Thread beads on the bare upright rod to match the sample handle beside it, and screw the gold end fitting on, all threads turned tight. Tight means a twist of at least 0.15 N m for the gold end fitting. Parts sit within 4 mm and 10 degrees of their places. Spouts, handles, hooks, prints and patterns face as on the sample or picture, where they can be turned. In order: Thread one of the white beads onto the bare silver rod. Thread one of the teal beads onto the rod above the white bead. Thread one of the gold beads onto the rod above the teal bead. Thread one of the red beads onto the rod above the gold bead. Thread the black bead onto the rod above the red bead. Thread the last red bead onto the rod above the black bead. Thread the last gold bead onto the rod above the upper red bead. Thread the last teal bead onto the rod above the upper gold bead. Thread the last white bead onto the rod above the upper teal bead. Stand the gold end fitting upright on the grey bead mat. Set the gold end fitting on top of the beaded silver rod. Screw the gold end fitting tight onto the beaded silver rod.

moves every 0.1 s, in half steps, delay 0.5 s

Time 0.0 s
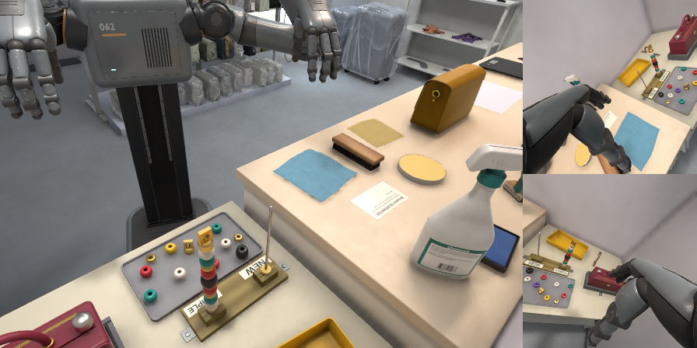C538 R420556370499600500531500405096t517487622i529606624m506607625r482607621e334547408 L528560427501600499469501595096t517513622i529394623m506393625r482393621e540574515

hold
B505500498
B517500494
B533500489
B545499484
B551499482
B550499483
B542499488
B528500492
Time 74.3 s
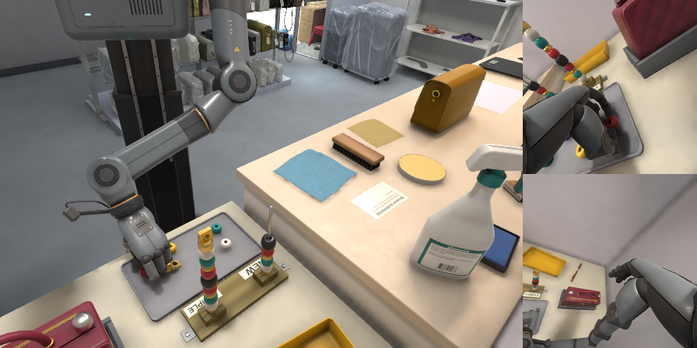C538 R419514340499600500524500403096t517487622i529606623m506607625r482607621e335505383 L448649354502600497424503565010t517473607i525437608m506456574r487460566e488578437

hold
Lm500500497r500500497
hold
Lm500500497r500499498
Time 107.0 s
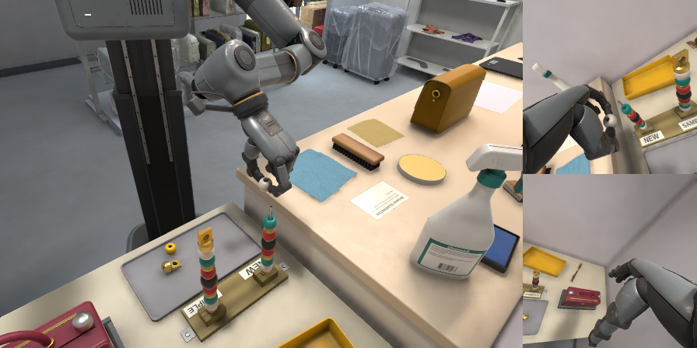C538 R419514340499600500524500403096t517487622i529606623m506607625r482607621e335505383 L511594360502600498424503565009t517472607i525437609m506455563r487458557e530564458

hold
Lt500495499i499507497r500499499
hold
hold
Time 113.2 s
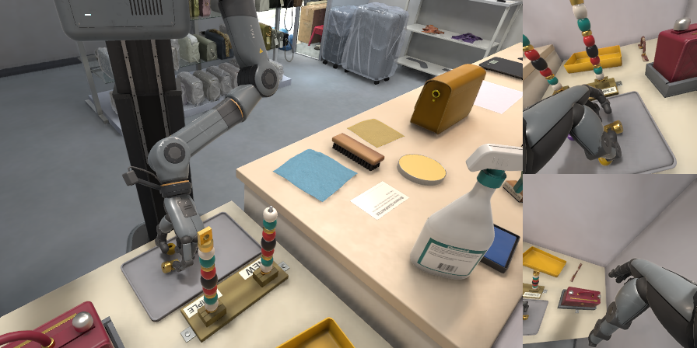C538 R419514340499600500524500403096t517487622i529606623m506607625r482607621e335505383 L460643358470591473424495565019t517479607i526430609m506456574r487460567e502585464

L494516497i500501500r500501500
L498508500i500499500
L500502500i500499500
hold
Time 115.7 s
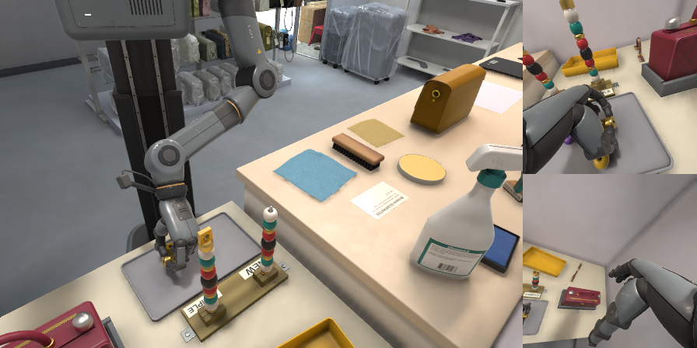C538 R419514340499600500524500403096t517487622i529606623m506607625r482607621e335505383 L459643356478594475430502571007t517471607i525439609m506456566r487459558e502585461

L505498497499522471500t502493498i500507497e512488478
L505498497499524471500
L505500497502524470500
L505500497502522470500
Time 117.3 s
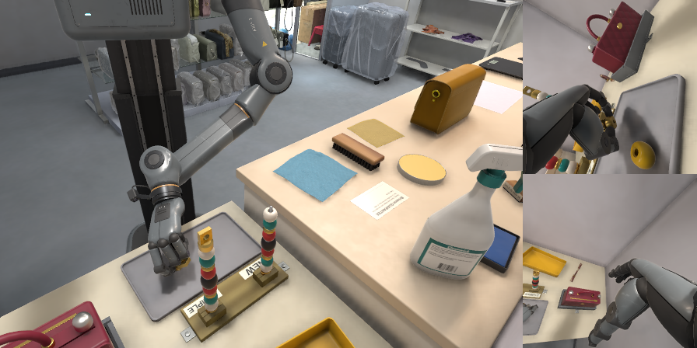C538 R419514340499600500524500403096t517487622i529606623m506607625r482607621e335505383 L465642353544583466510533594008t517471608i525439609m506455563r486457556e510576447

L504504499499524471500
L504504499499522471500e507486483
L502504498499520473500
L502504498500520476500
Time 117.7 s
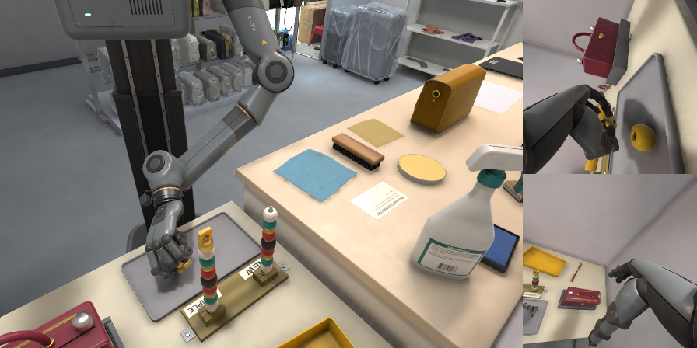C538 R419514340499600500524500403096t517487622i529606623m506607625r482607621e335505383 L466643352555572458532528590008t517471608i525439609m506455563r486457556e511574444

L502504498501514482500
L502500500500508490500
L500498500499504496500
L500500500
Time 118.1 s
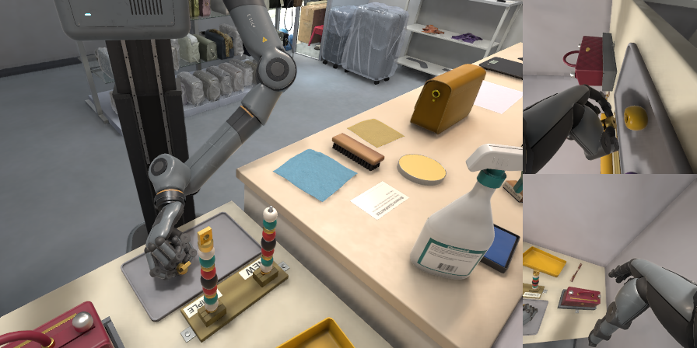C538 R419514340499600500524500403096t517487622i529606623m506607625r482607621e335505383 L467643351562558447554518582008t517471608i525439609m506455563r486457556e512571441

hold
hold
hold
hold
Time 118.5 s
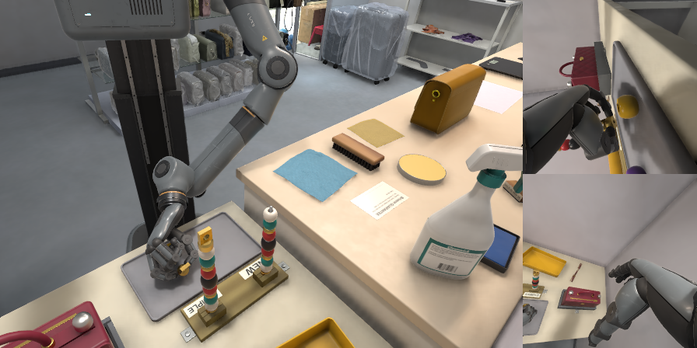C538 R419514340499600500524500403096t517487622i529606623m506607625r482607621e335505383 L468643351563553443560513579008t517471608i525439609m506455563r486457556e513570440

L500504500
L500508500
L500508500
L500508500
L500510502
L500510502
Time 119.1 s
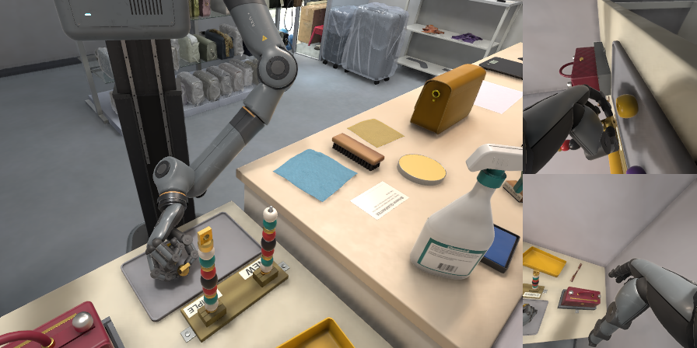C538 R419514340499600500524500403096t517487622i529606623m506607625r482607621e335505383 L468644351563553443560513579008t517471608i525439609m506455563r486457556e512571440

L500508500
L500508500
L500510500
L500498500
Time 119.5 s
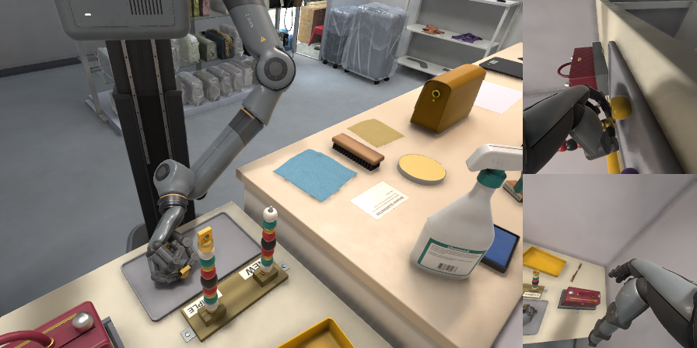C538 R419514340499600500524500403096t517487622i529606623m506607625r482607621e335505383 L468646351563553443560513579008t517471608i525439609m506455563r486457556e511571440

hold
hold
hold
hold
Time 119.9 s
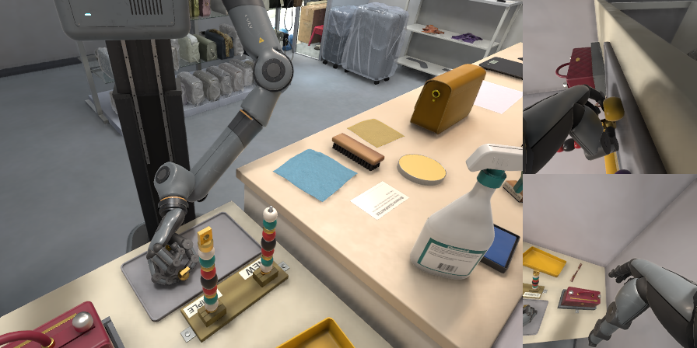C538 R419514340499600500524500403096t517487622i529606623m506607625r482607621e335505383 L467648351563553443560514579007t516471607i525439609m506455563r486457556e510572440

hold
L500502502t501495498i499505497
L500504500t500499499i500502499
Lt500501500i500499500
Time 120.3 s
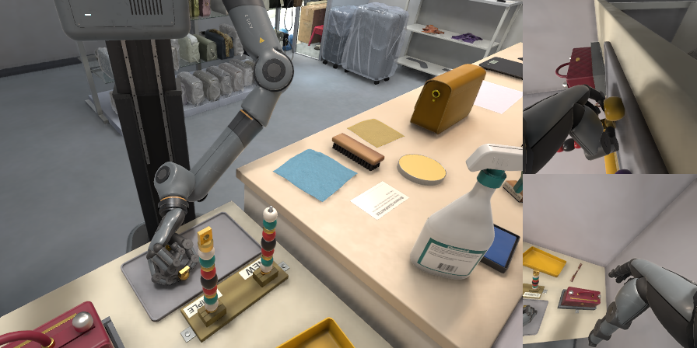C538 R419514340499600500524500403096t517487622i529606623m506607625r482607621e335505383 L468647351563553443560513579008t517471608i525439609m506455563r486457556e511572441

Lt500502500i500499500
Lt500503500i500498500
L500500502t500503500i500497500
L495496505t501506501i501493500m500501502r500501502
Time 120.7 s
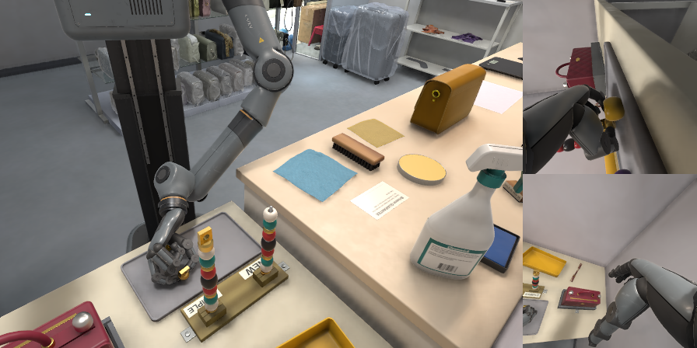C538 R419514340499600500524500403096t517487622i529606623m506607625r482607621e335505383 L468647351563553443560513579008t517471607i525439609m506455563r486457556e510572441

L490492510t501505500i501493500m500500503r500502506
L485488515t500502500m500500506r500503506
L483484517500498500500m500500506r500502506
L485476514499490506500t500499500m500500506r500501505
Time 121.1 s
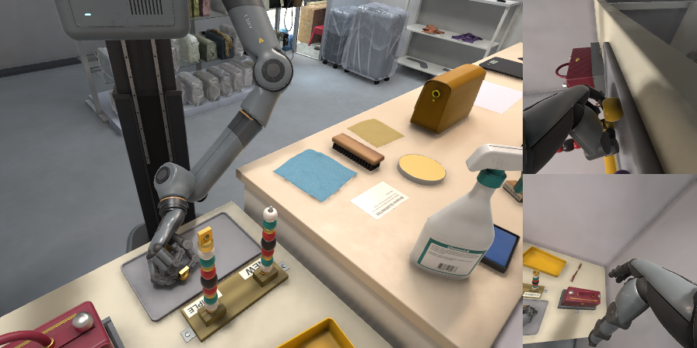C538 R419514340499600500524500403096t517487622i529606623m506607625r482607621e335505383 L467647351563553443560513579012t516474607i526436609m506455563r486457556e510572441

L491470506499482514500m500501505
L498470502498476520500
L502476500498472522500
L504486501496472522500m500500501
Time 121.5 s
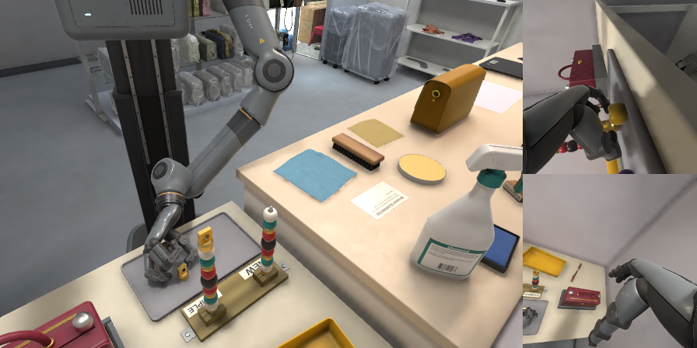C538 R419514340499600500524500403096t517487622i529606623m506607625r482607621e335505383 L464644354563553444559514580019t517478608i526429609m506456570r487460564e511572442

L504492499496472520500e483512503
L506498499498470522500e481510503
L505496497498470522500
L505498497498472522500
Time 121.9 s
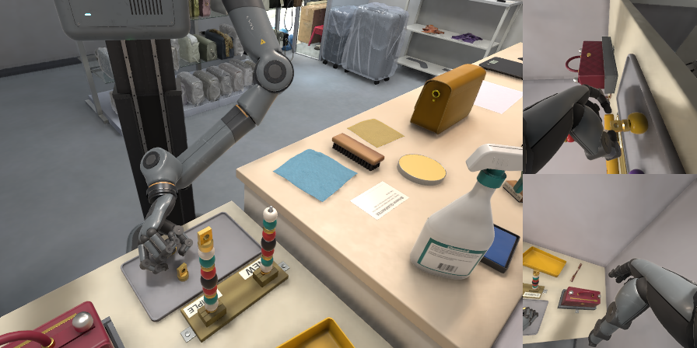C538 R419514340499600500524500403096t517487622i529606623m506607625r482607621e335505383 L464639355564562454543521588018t517478608i526429609m506457574r487460566e510574444

L505500497498472522500
L507500497496472522500
L506500499496470522500
L506500499498470522500
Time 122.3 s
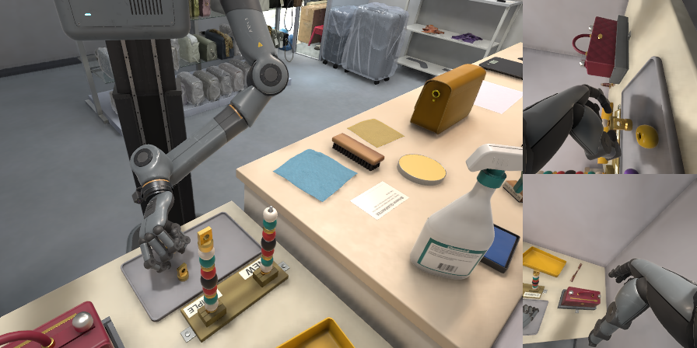C538 R419514340499600500524500403096t517487622i529606623m506607625r482607621e335505383 L465639355562571466519529594018t517478608i526429609m506456575r487460566e506577445

L505498497498472522500
L507500497498472520500
L505500497498472522500
L504500499498472522500e486506499
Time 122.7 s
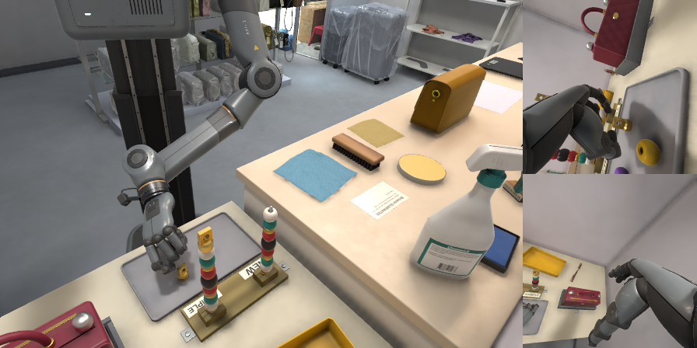C538 R419514340499600500524500403096t517487622i529606623m506607625r482607621e335505384 L466639355555581477493532594018t517478608i526429609m506456575r487460566e502580447

L504500499496472522500
L507498497496470522500
L506500499498470522500
L504500499498472522500
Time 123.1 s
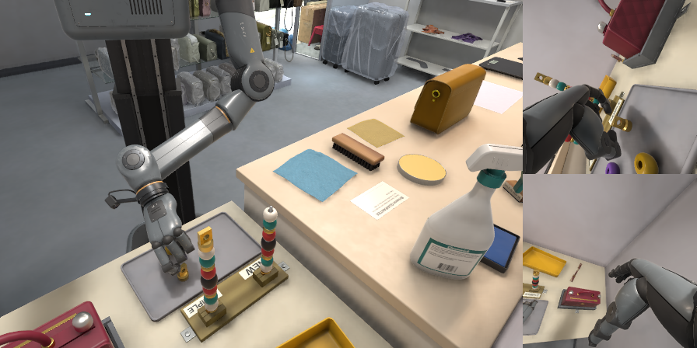C538 R419514340499600500524500403096t517487622i529606623m506607625r482607621e335505384 L467639355544589487467530590018t517478608i526429609m506456575r487460566e497582448

L504500499498472522500
L507500497498472522500
L504500499498472522500
L504500499499474518500
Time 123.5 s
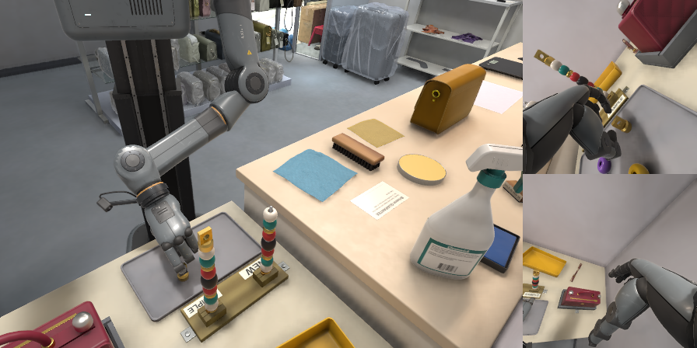C538 R419514340499600500524500403096t517487622i529606623m506607625r482607621e335505383 L468640355530595492444524579018t517478608i526429609m506456575r487460566e494583449

L504500499499478516500
L502500498498484512500
L502500500499490508500
L502500500499494504500
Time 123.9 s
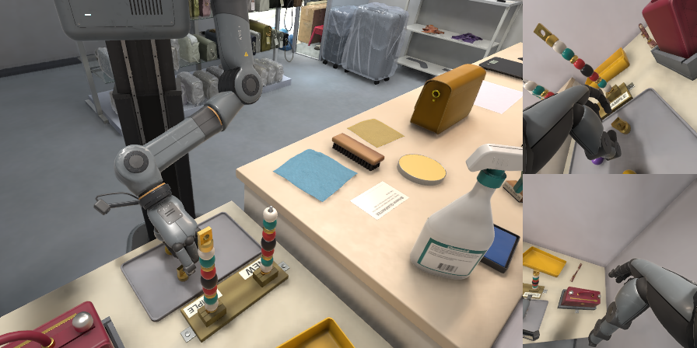C538 R419514340499600500524500403096t517487622i529606623m506607625r482607621e335505383 L468640354515599496425514564018t517478608i526429609m506456575r487460566e490584449

hold
hold
hold
hold
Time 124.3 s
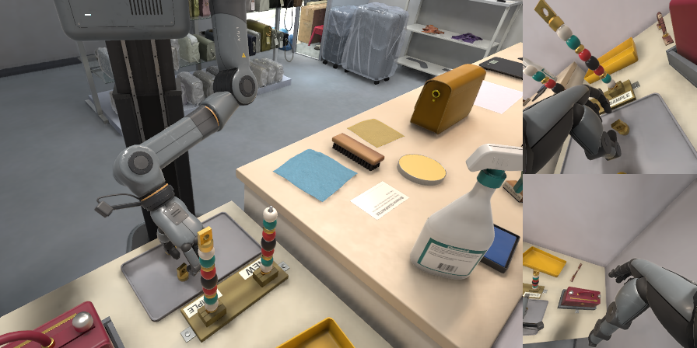C538 R419514340499600500524500403096t517487622i529606623m506607625r482607621e335505383 L468640354506600496416507554018t517478608i526429609m506456575r487460566e487585450

L498502498500496500500t500495500i499505500
L494508497500494500500
L494514497500494500500i499505500
L498520498i499505500
L498522500t500499500e501498494
L500518500t500498500
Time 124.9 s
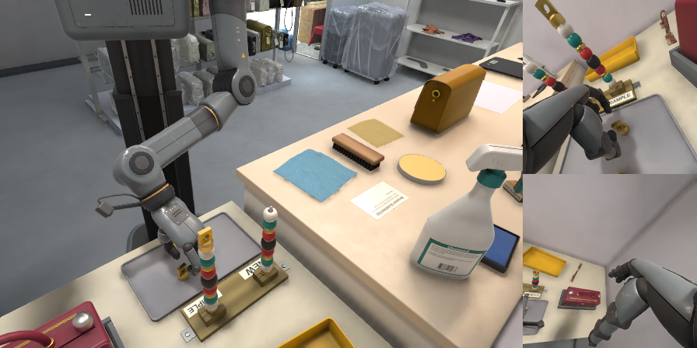C538 R419514340499600500524500403096t517487622i529606623m506607625r482607621e335505383 L468640354505600496415507553018t517478608i526429609m506456575r487460566e487585449

L502510500t500501500
Lt501499499i500503498m500500499
Lt500499500i500500499m500499500
Lt500499500i500501500m500499500
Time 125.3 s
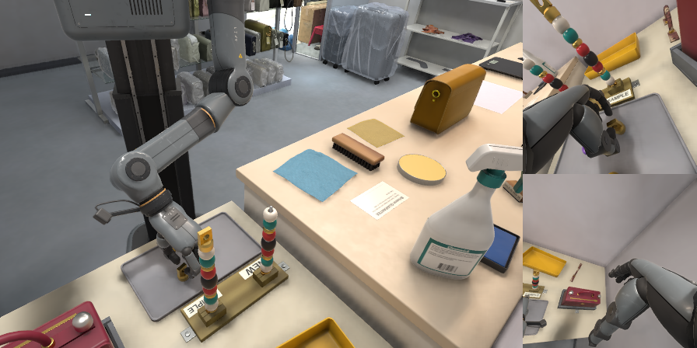C538 R419514340499600500524500403096t517487622i529606623m506607625r482607621e335505383 L468644354505600496413507550010t517473608i525436609m506456575r487460566e485584448

Lt500498500i500502501m500500501
Lt500496500i500504501
L500500500t500495500i500505500
Li500505500
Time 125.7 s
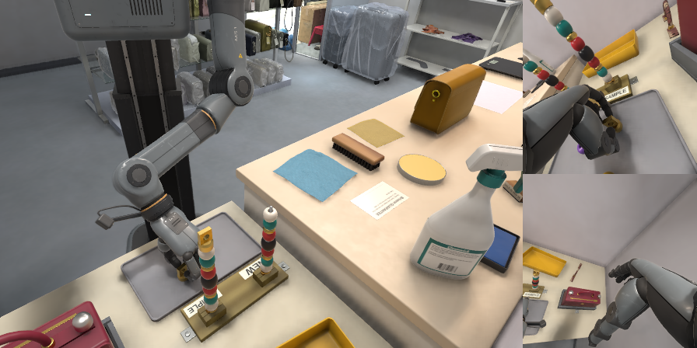C538 R419514340499600500524500403096t517487622i529606623m506607625r482607621e335505383 L468646354505600496414507550007t517471607i525439608m506456575r487460566e485584447

Lt500497500i500505500
Lt500497500i500505500
Lt500500499i500501499m500500499
Lt501498498i500502497m500500498r500500499
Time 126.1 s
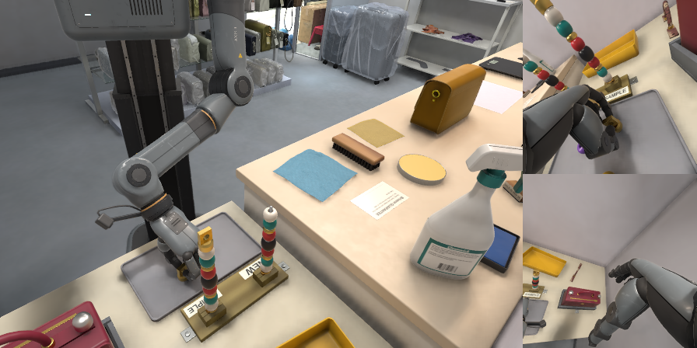C538 R419514340499600500524500403096t517487622i529606623m506607625r482607621e335505383 L468646354505600496414507550002t517468607i525442609m506456575r487460566e485584447

L500500500t501496497i500504496m500500497r500500497
Lt501495498m500500497
Lt501495498i500505498m500500497r500500497
Lm500500497r500500497
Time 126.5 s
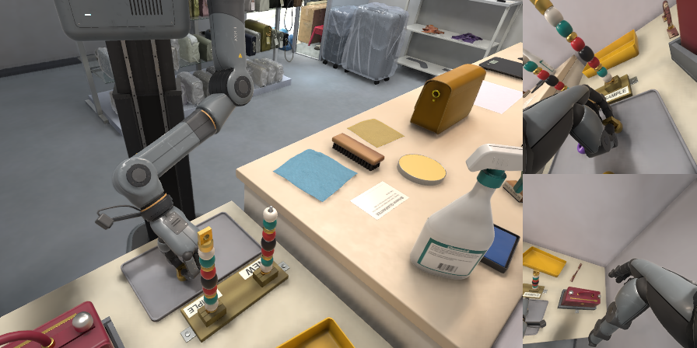C538 R419514340499600500524500403096t517487622i529606623m506607625r482607621e335505383 L468646354505600496414507550000t517466608i525446609m506456575r487460566e485584447

Lm500500497r500500497
Lt501494498i500506497m500500497r500500497
hold
Lm500500497r500499498
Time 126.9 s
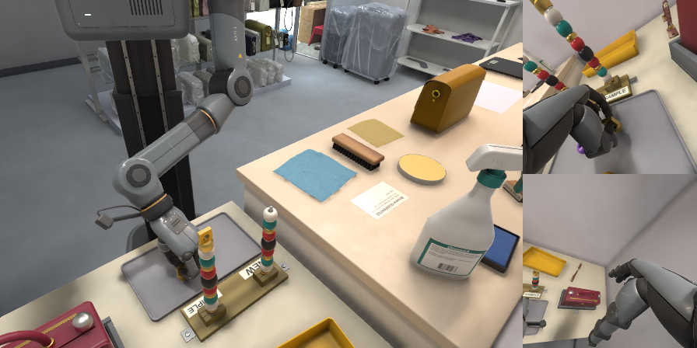C538 R419514340499600500524500403096t517487622i529606623m506607625r482607621e335505383 L468646353505600496414507550000t517466607i525446608m506456571r487460563e485584447

hold
Lm500500497r500499498
hold
hold
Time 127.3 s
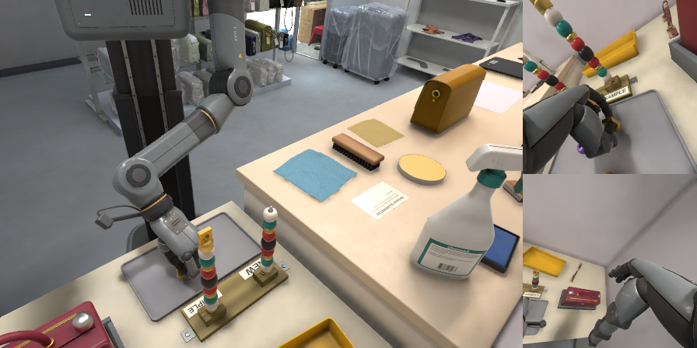C538 R419514340499600500524500403096t517487622i529606623m506607625r482607621e335505383 L468646353505600496414507550000t517466607i524447609m506456568r487460559e485584447

L500498500m500499499r500498499
L500486500
L504470501
L518446501500494500500
L532426502500486500500
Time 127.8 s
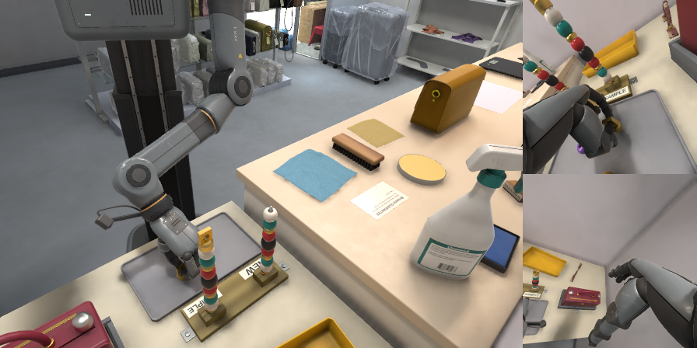C538 R419514340499600500524500403096t517487622i529606623m506607625r482607621e335505383 L468646353505600496414507550000t517466607i524447609m506456564r487459557e485584447

L546414503500482500500
L555410502500478500500
L558410503500476500500e520490490
L558410503500478500500e521488484
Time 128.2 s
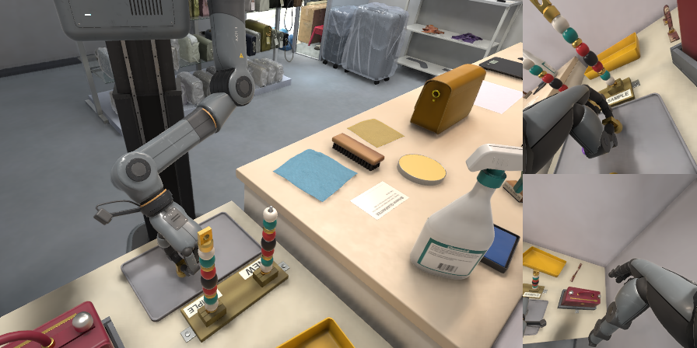C538 R419514340500600500524500403096t517487622i529606623m506607625r482607621e335505383 L469639354505600496413507548000t517466607i524447609m506455564r486457556e486584448

L560408503500478500500e518488481
L560410503502476498500e513486476
L563412502502476498500e505486474
L567416500500478500500e467496480
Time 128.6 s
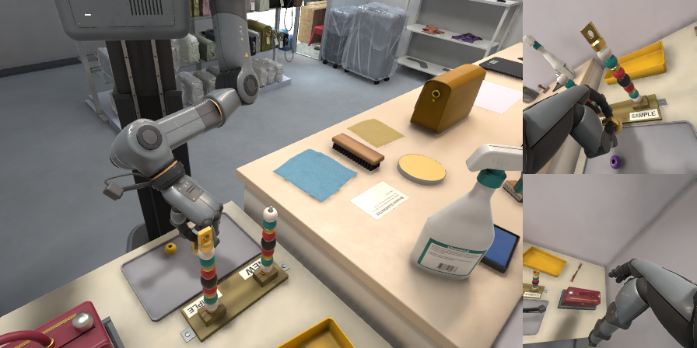C538 R419514340500600500524500403096t517487622i529606623m506607625r482607621e335505383 L482617354505600496405506532000t517466607i524447609m506455564r486457556e490583448

L573434503500480500500e454502485
L574456506500480498500e470498486
L560474503500486498500e492494488
L538490501500492498500
